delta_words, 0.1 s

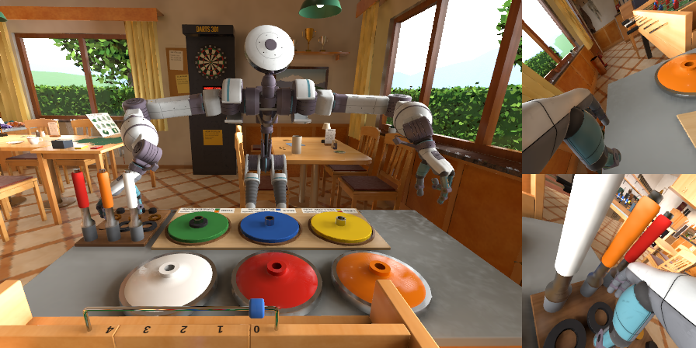R -524 430 871, 0 100 0, -81 0 -59, 84, tips 21 6 153, 30 110 155, 6 111 155. L 619 333 842, 0 100 1, -35 -1 94, 35, tips 21 -20 153, 21 -96 155, 8 -54 93. Base. Camera 505, 0 29 96, 100 -1 0

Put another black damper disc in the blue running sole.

R down 12 close 1t500500500i500500500m500500500 L right 0 open 1t500500500i500500500m500500500
